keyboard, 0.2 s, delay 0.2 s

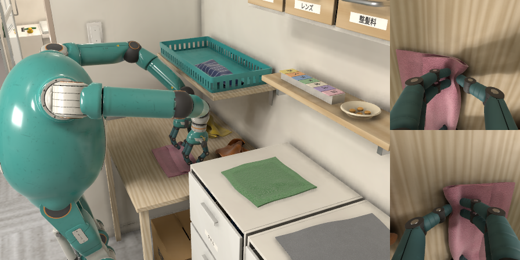R -22 848 1451, -13 99 -4, -91 -13 -38, 13, tips 0 -14 143, 12 17 145, -12 16 145. L -84 849 1605, -13 99 -6, 91 14 39, 9, tips 0 11 141, 12 -15 144, -12 -14 144. Base. Camera 868, -1 43 90, 100 3 0

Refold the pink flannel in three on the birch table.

R> x13 index 0 -1 0 middle 0 -1 0 L> x9 thumb 0 -1 0 index 0 1 0 middle 0 1 0
